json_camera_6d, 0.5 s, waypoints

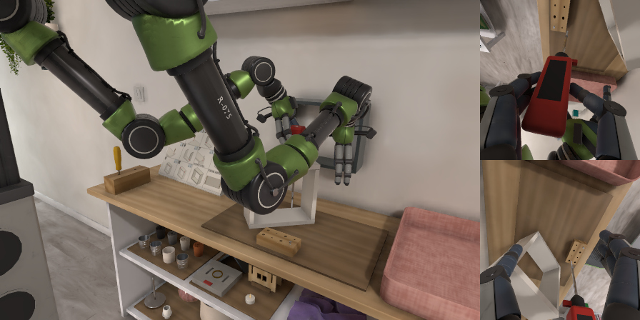R 287 30 861, 2 94 33, -18 33 -93, 119, tips 0 -69 145, 12 67 146, -12 67 146. L 160 -39 845, 33 94 -5, 55 -15 82, 35, tips 0 19 141, 12 -33 148, -12 -32 148. Base. Camera 1314, 1 -95 -30
{"right": {"position": [0.287, 0.030, 0.861], "rotation": [0.983, 0.040, -0.182, -0.185, 0.326, -0.927], "gripper": 0.119, "thumb": [0.000, -0.069, 0.145], "index": [0.012, 0.067, 0.146], "middle": [-0.012, 0.067, 0.146]}, "left": {"position": [0.160, -0.039, 0.845], "rotation": [-0.768, 0.296, 0.567, 0.549, -0.150, 0.822], "gripper": 0.035, "thumb": [0.000, 0.019, 0.141], "index": [0.012, -0.033, 0.148], "middle": [-0.012, -0.032, 0.148]}, "base": [0.000, 0.000, 0.000]}

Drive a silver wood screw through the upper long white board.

{"right": {"position": [0.224, -0.019, 0.972], "rotation": [0.996, -0.021, 0.082, 0.084, 0.307, -0.948], "gripper": 0.119, "thumb": [0.000, -0.069, 0.145], "index": [0.012, 0.067, 0.146], "middle": [-0.012, 0.067, 0.146]}, "left": {"position": [0.091, -0.190, 0.888], "rotation": [-0.769, 0.295, 0.567, 0.550, -0.147, 0.822], "gripper": 0.020, "thumb": [0.000, -0.012, 0.122], "index": [0.012, 0.002, 0.135], "middle": [-0.012, 0.001, 0.137]}, "base": [0.000, 0.000, 0.000]}
